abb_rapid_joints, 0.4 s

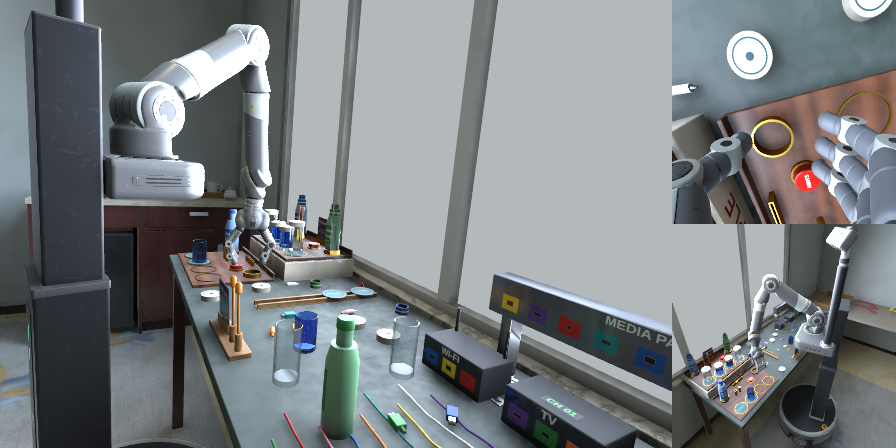R joints -20 48 7 120 -16 16 -117, 439 203 83, -4 3 -100, -86 51 5, 70, tips 0 -48 176, 30 46 178, 0 46 178, -30 45 178. Torso joints 878. Base. Camera -201 -937 421, 66 73 -15, 75 -66 8
MoveAbsJ [-20.4,48.0,6.9,119.8,-15.9,16.3,-116.5], vmax, fine, tool0;
g_MoveTo 70.2;
Set_thumb [0.0,-47.7,175.7];
Set_index [30.3,45.7,178.0];
Set_middle [0.0,45.9,178.4];
Set_ring [-30.3,45.5,177.9];
Set_torso [877.9];
Set_base [0.0,0.0,0.0];

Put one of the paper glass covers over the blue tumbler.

MoveAbsJ [-11.5,47.7,4.8,126.3,-18.5,8.6,-118.2], vmax, fine, tool0;
g_MoveTo 70.9;
Set_thumb [0.0,-48.1,175.7];
Set_middle [0.0,46.3,177.5];
Set_ring [-30.3,46.4,177.9];
